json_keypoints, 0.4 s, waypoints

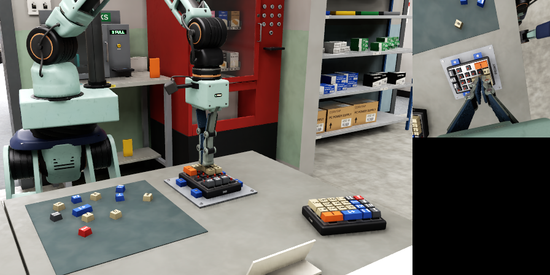R 487 282 63, 1 0 -100, -99 -14 -1, 3. Camera 1341 -91 385, -88 38 -28, 40 92 0
{"arm": {"points": [485.7, 283.0, 183.3, 498.5, 284.1, 63.4, 475.4, 280.9, 63.2]}}

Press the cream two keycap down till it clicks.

{"arm": {"points": [485.9, 283.1, 176.2, 500.2, 284.4, 56.4, 473.8, 280.7, 56.1]}}
